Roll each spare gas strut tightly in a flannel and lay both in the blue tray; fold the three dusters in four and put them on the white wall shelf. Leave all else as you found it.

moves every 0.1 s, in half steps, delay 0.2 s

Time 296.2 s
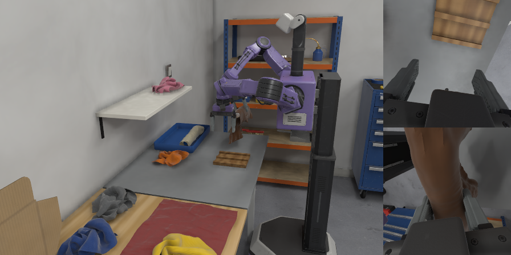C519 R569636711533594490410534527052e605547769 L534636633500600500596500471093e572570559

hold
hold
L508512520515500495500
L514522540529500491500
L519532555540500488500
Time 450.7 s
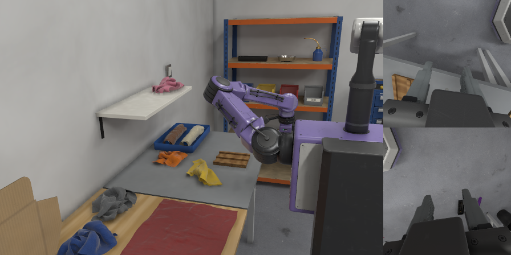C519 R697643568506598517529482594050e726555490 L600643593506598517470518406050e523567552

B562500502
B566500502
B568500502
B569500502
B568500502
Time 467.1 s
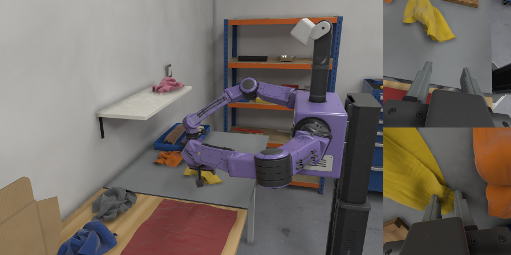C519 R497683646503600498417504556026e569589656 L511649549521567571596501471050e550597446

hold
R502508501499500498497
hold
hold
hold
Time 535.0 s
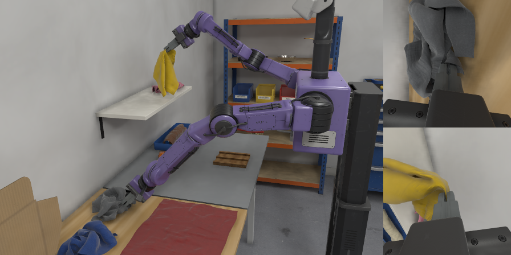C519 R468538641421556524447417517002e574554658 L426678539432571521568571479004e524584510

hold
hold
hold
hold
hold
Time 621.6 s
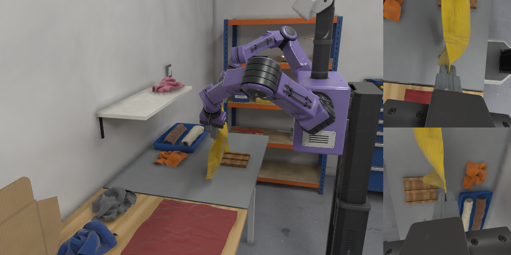C519 R534596618469595502405469506002e614530671 L519618567505588547592514464002e545541468

R518538511482528497500 L501464475468478526500e559420551
R517536509482526497500 L501466475470478524500e559430551
R514526506487518498500 L501474481478484517500
R507514504493510498500
R502504501
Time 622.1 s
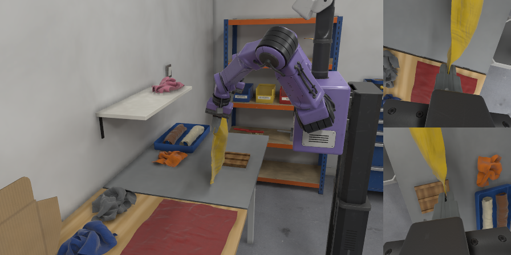C519 R537604621471596495408474529002e616533675 L519610562482595524594524474002e557523477

L498500499
hold
hold
hold
hold
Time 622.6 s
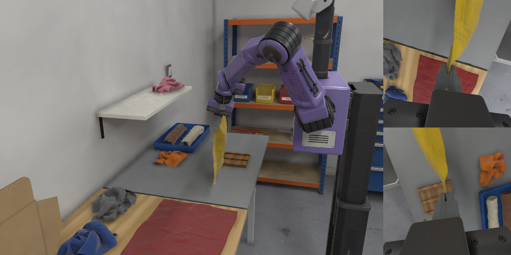C519 R538605621472596494409475532002e617535676 L519609561480596521594525475002e560520480

hold
hold
hold
hold
hold
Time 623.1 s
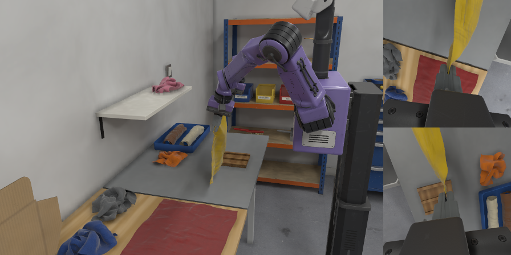C519 R538605621472596494408475532002e617534676 L519609561479596521594525475002e560520480

hold
hold
hold
R517508495499500496500 L517508493499500496500
R534516490498498492500 L533516486498500492500
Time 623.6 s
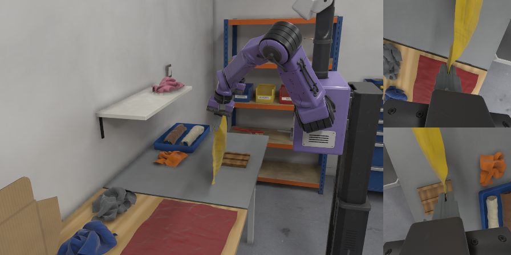C519 R538605621472596494408475532002e617534676 L519609561480596521594525475002e560520480

R548522485497498489500 L547522482497502489500
R552524484496498487500 L551524480496502487500
R548528485496498487500 L547528482496502487500
R538532488496498487500 L539532484496502487500
R523540493e490514507 L524540489
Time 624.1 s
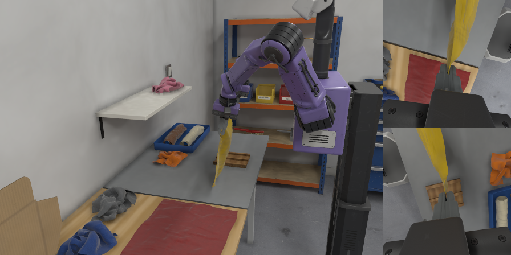C519 R546609619478597492407481531002e619535677 L527613558486597519595519474002e560520478

R510548497498500494500 L511548495
R492556502 L496556499
R479562506 L483560505
R464564511 L467562510
R452562515 L454562514e449526538
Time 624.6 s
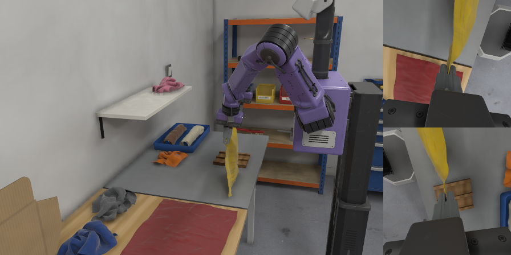C519 R549618618483598490406487531002e616537678 L530622556491598517595514473002e557521480

R443560517 L444560517
R437560519e444528496 L439558519
R435560520 L437558519
R435558520 L437556519
R433556520 L435556520
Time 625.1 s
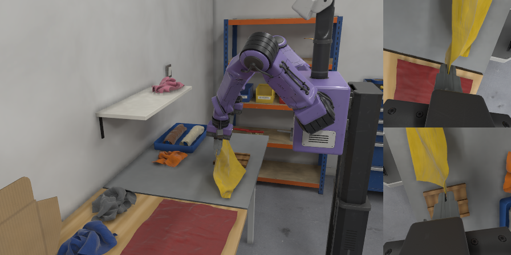C519 R538632621484598490406487531002e605541676 L520635560491598517595513473002e547527488

R433554520 L435554520
R431552521 L433552520
R429550521 L433548520
R427546522e452544487 L431544521
R427544522 L431542521
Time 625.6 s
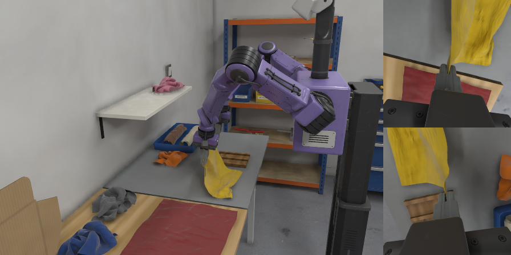C519 R524644625484598490406487531002e593548674 L506647564491598517595513473002e537537496

R429544521 L431542521
R427542520 L431542521
R427542520 L429540521
R427542522 L429540521
R427542522 L429540521e478570523
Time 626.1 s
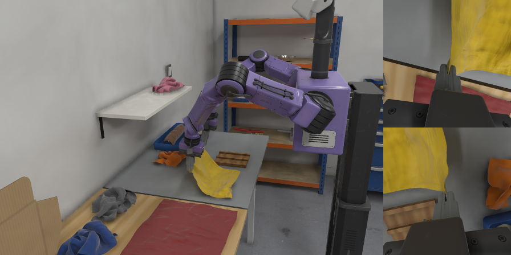C519 R509653630484598490406487531002e583557670 L492656568491598517595513473002e530549502

R431540521 L435540520
R452528515 L454528514
R475514508
hold
hold
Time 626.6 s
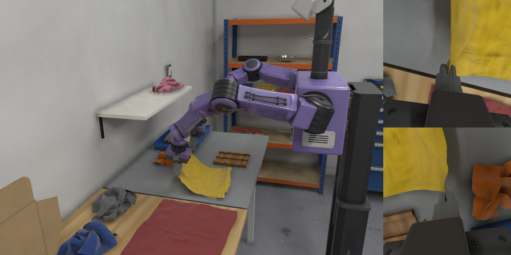C519 R495661634484598490406487531002e574567664 L479664572491598517595513473002e525562507

hold
hold
hold
R530490489505502509500e517472516 L519484492501498510500
R562482477510502518500e534438523 L539470484502496520500
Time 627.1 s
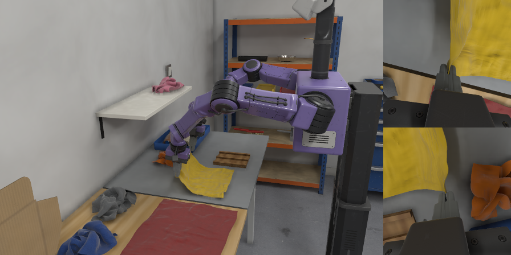C519 R495661634483598490406487531002e574568664 L478664572491598517595514473002e525563507

R586476468514504525500e541416519 L558460478502496527500
R595480467514504527500e537416505 L566466476502496529500
R583492471511504524500e528430496 L562480477504498528500
R570504477509502522500e519452494 L551498482506498527500e586408626
R555512481506502519500e512474498 L549510477503498518500e577436615
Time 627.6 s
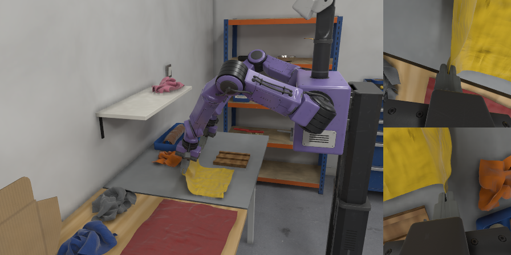C519 R508658629469595499410471531002e580556667 L487659569475595519592529475002e530548509

R544516487503502518500e508494506 L544516480502498512500e528476536
R536516489503502516500 L539516484503498510500e477510453
R531516486504502513500 L530516489506498513500e454530418
R531520484506502513500 L529518491509498516500e452542416
R542530485506502519500 L541530490508498520500
